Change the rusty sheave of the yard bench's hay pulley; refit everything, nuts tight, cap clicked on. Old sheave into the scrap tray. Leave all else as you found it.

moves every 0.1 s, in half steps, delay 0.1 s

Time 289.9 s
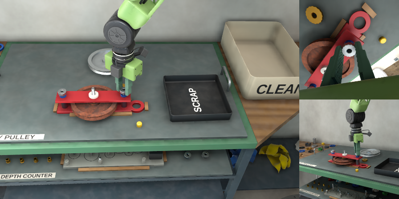C543 R486675441500600500590500457025e556521422

R500500500500420500500
R500500500500418500500
R500500500500418500500
R500500500500420500500
R500500500501420502500
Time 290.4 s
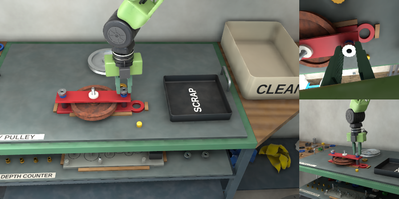C543 R486675441500600500595500531025e556522422

R500500500501420502500
R500498500500418500500
R500498500500418500500
R500498500500420500500
R500498500500420500500
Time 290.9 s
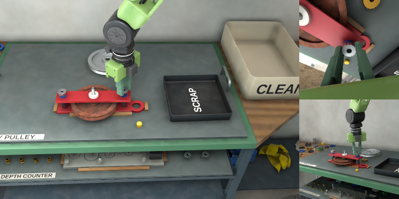C543 R486675441500600500548500588025e556522422

R500498500500420500500
R500498500500420500500
R500498500500418500500
R500498500500418500500
R500498500500420500500
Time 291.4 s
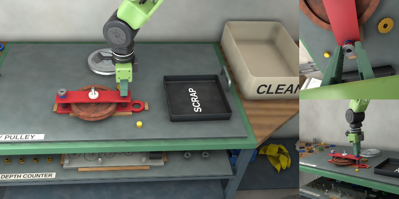C543 R486675441500600500474500597025e556522422

R500498500500420500500
R500498500500420500500
R500498500500420500500
R500500500500418500500
R500500500500418500500
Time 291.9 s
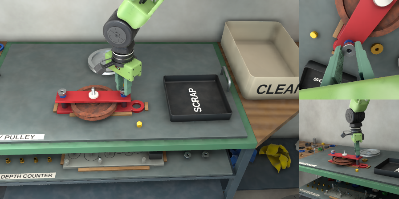C543 R486675441500600500415500553025e556521422

R500500500500420500500
R500500500500420500500
R500498500500438500500
R500494500498470501500
R500494500
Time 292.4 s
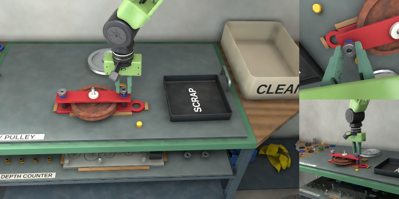C543 R486674441500600500400500497025e557521422

hold
hold
R502490499500508500500
R502482495500520500500
R500476479500538500500
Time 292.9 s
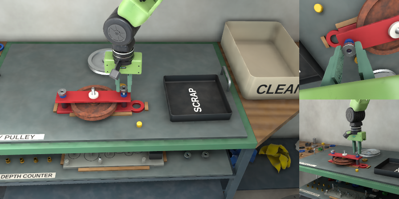C543 R487672441500600499400500504025e558520421

R496478463502554499500
R497486447502562499500
R497498438500568500500
R495514439498572501500
R496530446497574499500
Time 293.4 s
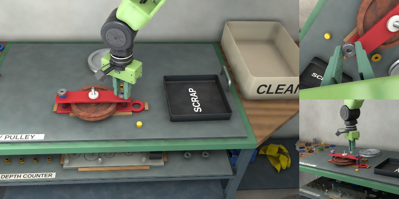C543 R486670427500600500419500558025e558517412

R496550454499576498500
R497562465500576500500
R498566476500574500500
R500564487500572500500
R499552494500568500500
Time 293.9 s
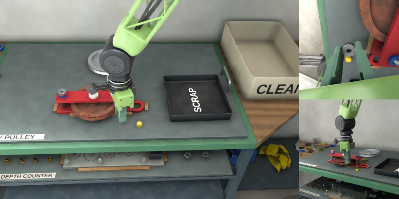C543 R485686419500600500475500597025e549527408

R501536497500562500500
R500522500500550500500
R500516500500536500500
R500510500500520500500
R500506500500508500512
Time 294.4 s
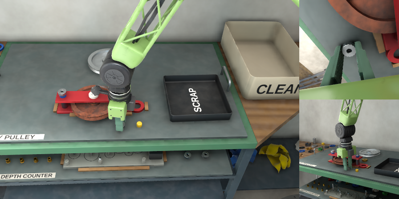C543 R485692419500600500516500599025e545531409

hold
hold
hold
hold
hold
hold
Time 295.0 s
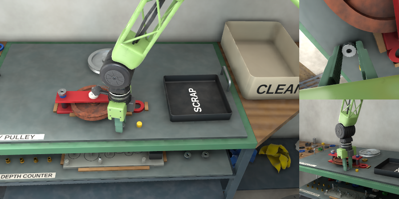C543 R485693419500600500517500599037e545531409

hold
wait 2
R500486500500516500500
R500468500500534500500
R495446503500546500500
R481432508500550500500
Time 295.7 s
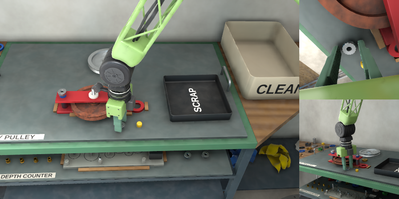C543 R485688419500600500533500595037e548527408

R459424517500552500500
R439426526500556500500
R422438533500558500500
R412448536500560500500
R405462539500560500500
